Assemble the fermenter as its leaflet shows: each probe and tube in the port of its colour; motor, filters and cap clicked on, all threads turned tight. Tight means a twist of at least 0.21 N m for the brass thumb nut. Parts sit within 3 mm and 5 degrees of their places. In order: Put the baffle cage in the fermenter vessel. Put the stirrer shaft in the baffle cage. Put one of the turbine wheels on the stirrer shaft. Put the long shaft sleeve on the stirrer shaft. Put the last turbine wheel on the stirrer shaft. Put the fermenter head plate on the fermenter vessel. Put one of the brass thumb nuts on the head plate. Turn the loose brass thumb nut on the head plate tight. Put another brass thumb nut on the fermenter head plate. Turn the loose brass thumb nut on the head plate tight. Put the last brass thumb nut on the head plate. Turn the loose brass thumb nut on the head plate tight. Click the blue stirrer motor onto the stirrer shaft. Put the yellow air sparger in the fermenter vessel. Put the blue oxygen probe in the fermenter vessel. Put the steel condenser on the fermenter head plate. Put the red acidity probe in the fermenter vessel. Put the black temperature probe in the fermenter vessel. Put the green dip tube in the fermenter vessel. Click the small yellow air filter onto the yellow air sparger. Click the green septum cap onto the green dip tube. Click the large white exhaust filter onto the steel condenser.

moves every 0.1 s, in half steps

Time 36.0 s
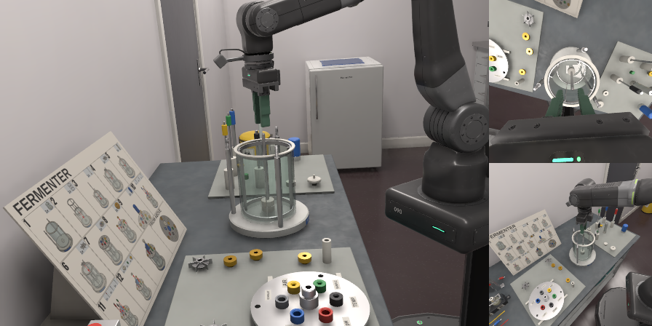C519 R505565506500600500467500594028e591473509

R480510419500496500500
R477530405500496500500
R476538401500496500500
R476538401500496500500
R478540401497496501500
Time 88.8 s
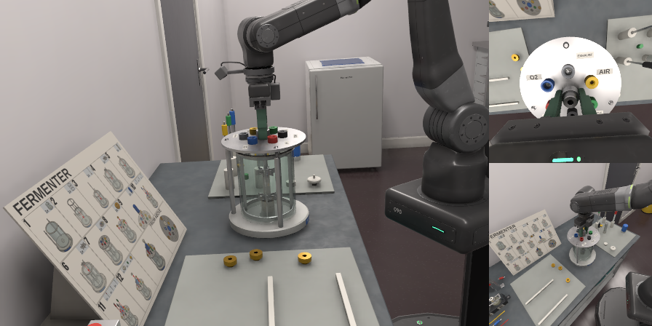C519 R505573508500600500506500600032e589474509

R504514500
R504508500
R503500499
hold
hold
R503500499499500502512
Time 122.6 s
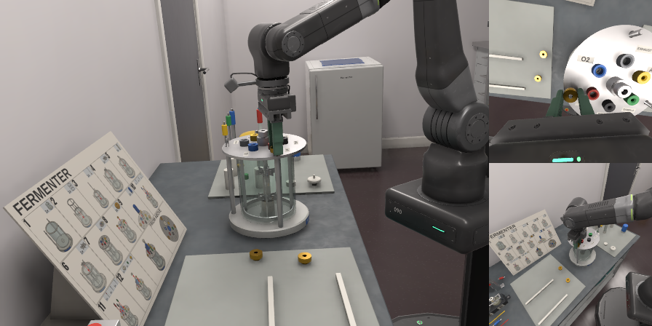C519 R511577487500600500493500600027e591474503

R504500501500612500500
R504500501500610500500
R504500501500610500500
R502500501500610500500
R502500501500610500500
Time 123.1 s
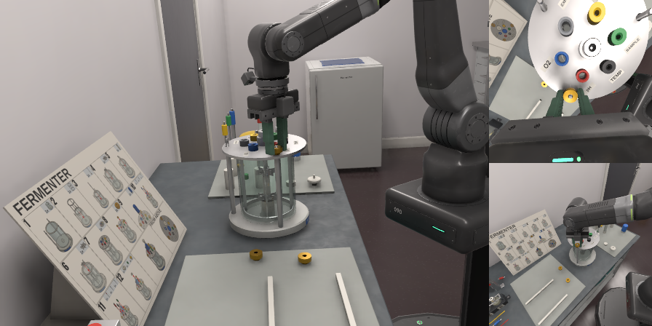C519 R511577487500600500582500557027e591474503

R502500501500610500500
R502500501500610500500
R502500501500610500500
R502500501500612500500
R502500501500608500500
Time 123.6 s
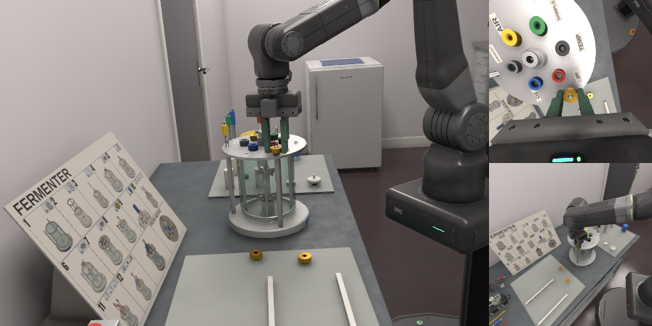C519 R512577487500600500595500469027e591474503

R502500501500590500500
R502500501500566500500
R502500501500538500500
hold
hold
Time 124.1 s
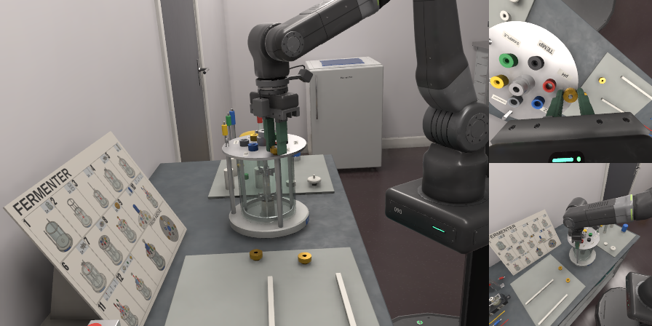C519 R512577487500600500559500419027e591474503

hold
R502500501500500500510
R502500501500500500506
hold
hold
R502498501500486500500
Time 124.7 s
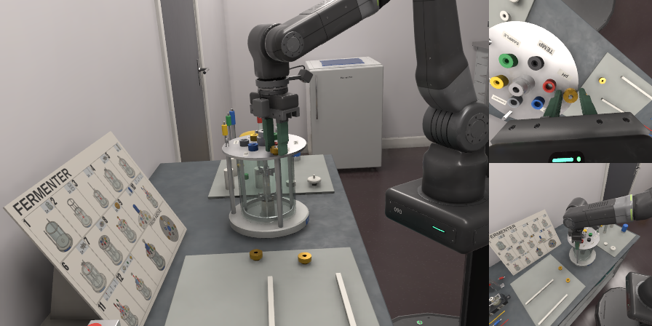C519 R512577487500600500560500420033e591474503

R502498501500462500500
R502498501499434502500
R502498501499410502500
R502498501500396500500
R502500501500390500500
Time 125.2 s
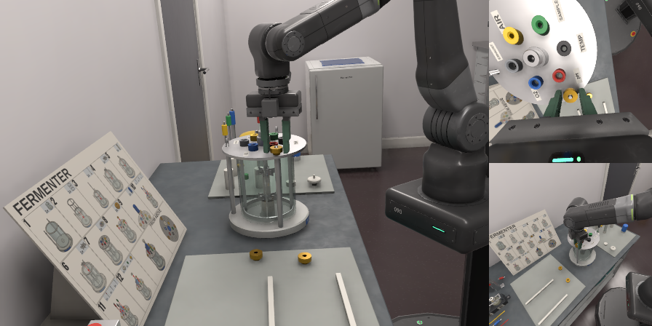C519 R512577487500600500598500482033e591474503

R503500499500388500500
R502498501500390500500
R502498501500390500500
R502500501500390500500
R502500501500390500500
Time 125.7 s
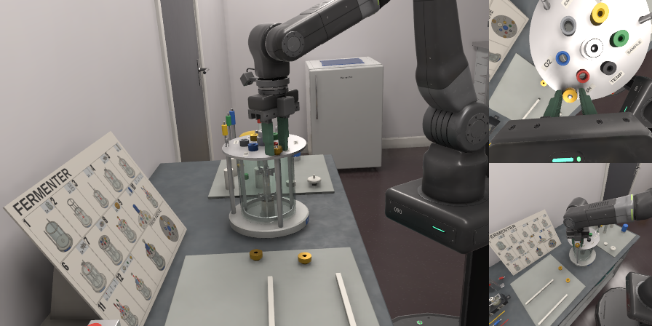C519 R512577487500600500566500575033e591474503

R502498501500390500500
R502498501500390500500
R502498501500390500500
R500500500500390500500
R500500500500390500500
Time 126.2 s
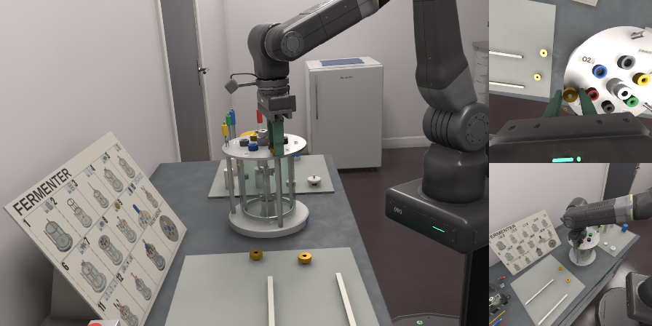C519 R512577487500600500470500595033e591474503

R502498501500390500500
R502498501499390502500
R503498499499390502500
R503498499500390500500
R502500501500390500500
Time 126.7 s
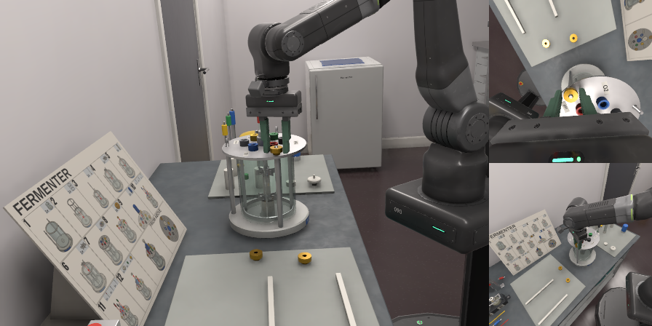C519 R512577487500600500403500523033e591474503

R502500501500390500500
R502498501500388500500
R502498501499388502500
R502500501499390502500
R502498501500390500500
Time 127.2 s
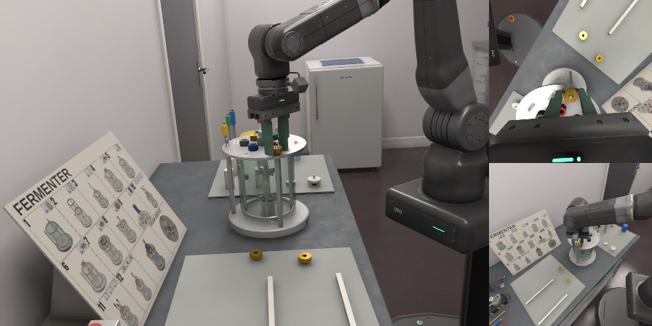C519 R512577487500600500430500428033e591474503

R502498501500390500500
R502500501499390502500
R502500501499402502500
R502498501500420500500
R502498501500448500486
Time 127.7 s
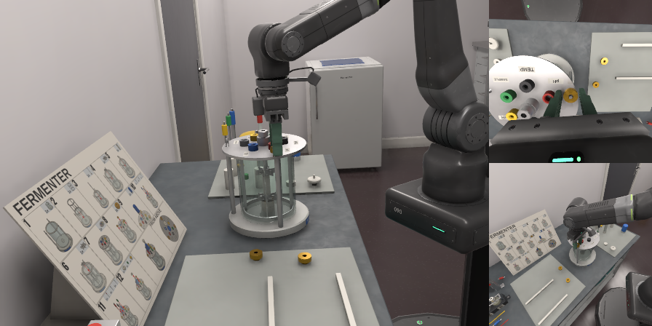C519 R512577487500600500510500401033e591474503

R502498501500478500500
hold
R502500501500500500500
R502500501
hold
R502500501500514500500
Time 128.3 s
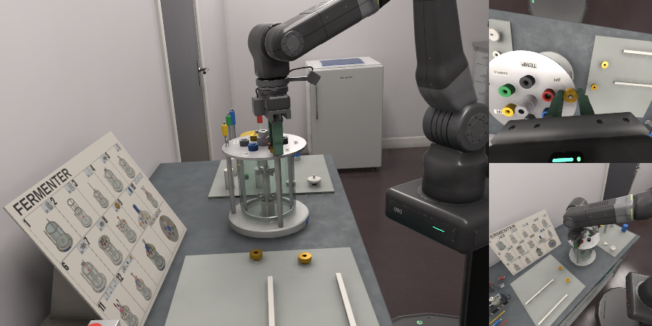C519 R512577487500600500514500401027e591474503

R502500501500538500490
R502500501500568500500
R502500501500594500500
R502500501500608500500
R502500501500612500500
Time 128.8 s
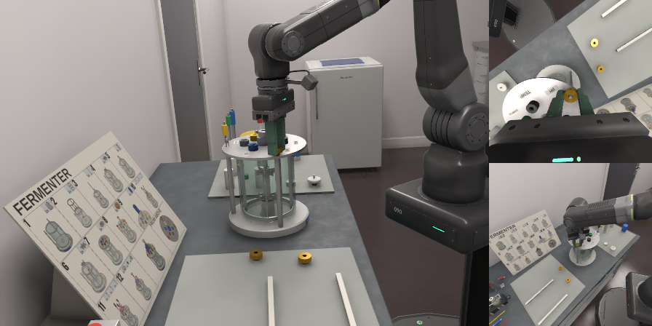C519 R512577487500600500441500419027e591474503

R502500501500614500500
R501500503500614500500
R501500503500614500500
R501500503500614500500
R502500501500614500500
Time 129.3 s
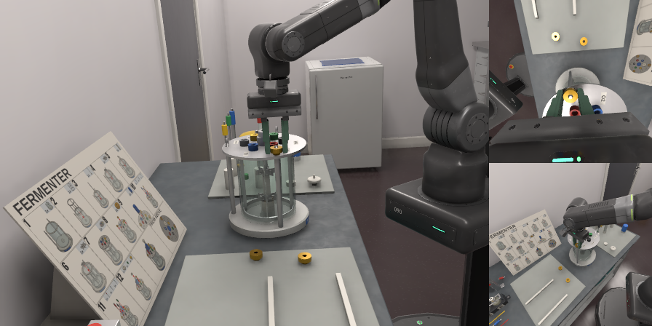C519 R511577487500600500401500512027e591474503

R504500501500614500500
R504500501500612500500
R504500501500612500500
R504500501500614500500
R504500501498614499500
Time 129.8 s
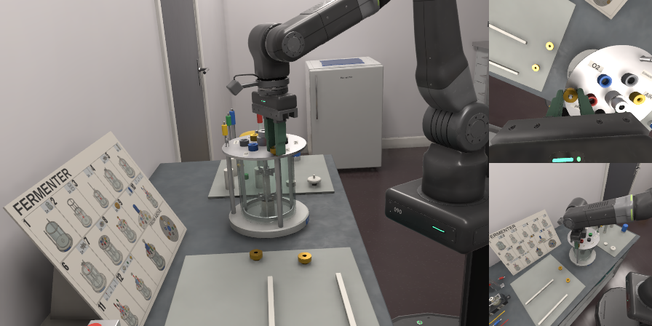C519 R511577487500600500452500588027e591474503

R504500501498614499500
R504500501498614499500
R504500501498614499500
R504500501498614499500
R504500501498614499500
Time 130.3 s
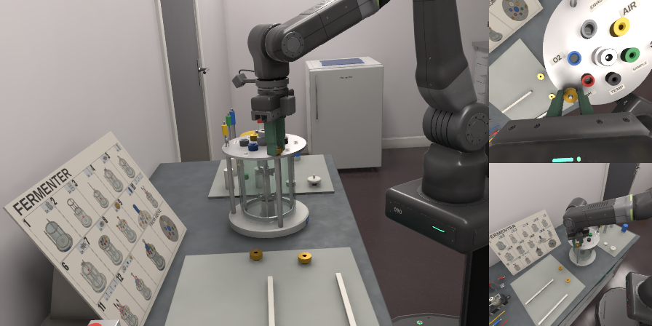C519 R511577487500600500561500579027e591474503

R504500500498614499500
R504500500500604500500
R502500501500584500500
R501500503500556500500
R501500503500528500500
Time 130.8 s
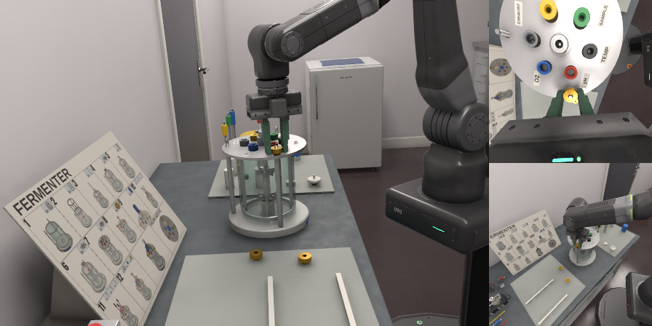C519 R512577487500600500598500519026e591474503

hold
hold
R502500501500504500510
R502500501500504500507
hold
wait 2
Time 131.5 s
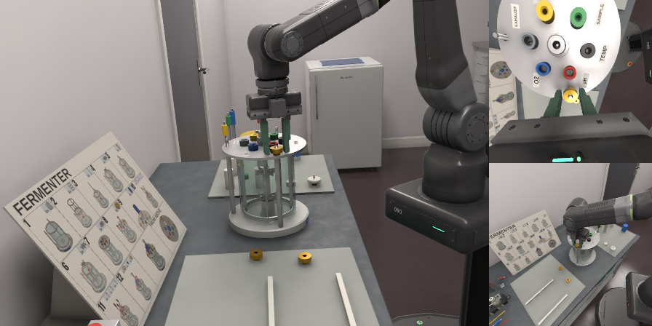C519 R512577487500600500599500517036e591474503

hold
hold
hold
R502480501
R502460501
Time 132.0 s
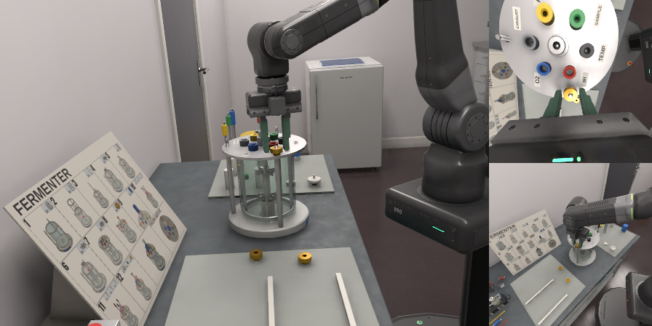C519 R511576487500600500599500516033e592474503

R503446497500498500500
R501446492500494500515
R498472471500484500500
R497510452500472500500
R490546436500456500500
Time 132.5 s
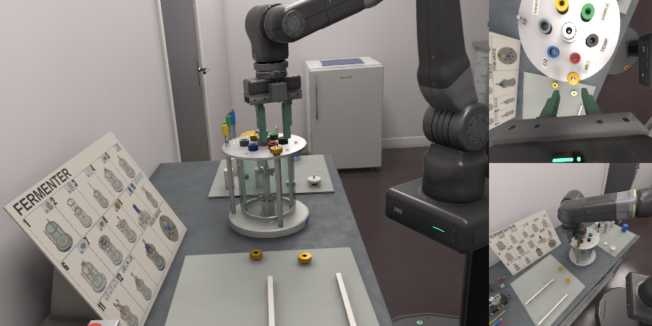C519 R511569480500600500595500532048e593473503

R484566431500444500500
R477580437500436500500
R473588447499432502500
R469592458499428502500
R469592464497428501500
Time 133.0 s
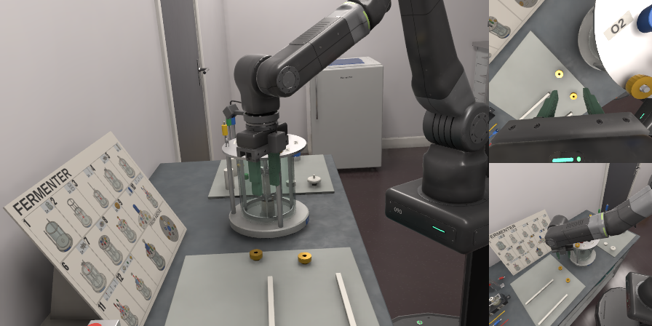C519 R504589466500600500564500577048e578481490

R470588471498434499500
R476578480500442500500
R482564486499452502500
R487550490499464502500
R491532495499476502500
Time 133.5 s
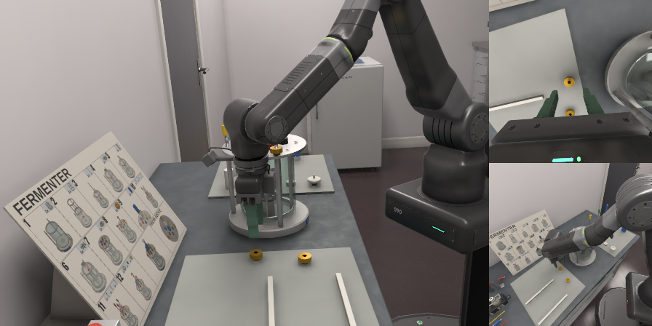C519 R497610460500600500517500599048e565491482

R494518498500486500500
R498506499500494500500
R500502500500498500500
hold
hold
R502510501
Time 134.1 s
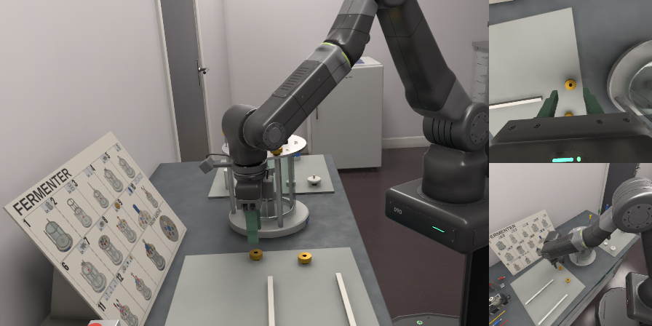C519 R497612460500600500512500599048e564493481

R502524501
R502540501
R501548503
R501542503
R502528501
